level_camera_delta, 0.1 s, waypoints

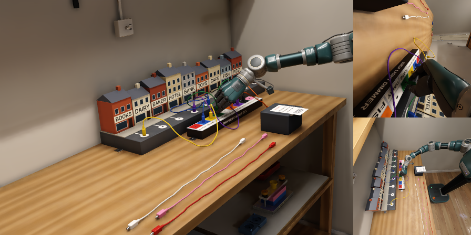R 129 494 1511, -60 72 34, -46 3 -89, 1, tips 10 34 124, 17 56 127, 7 44 66, -10 42 59, -22 41 54. Base. Camera 550, -3 32 95, 100 8 0

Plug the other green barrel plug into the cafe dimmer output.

R500498500500501500499t503509498i502490497m500501499r500500500l501500499 B500500500
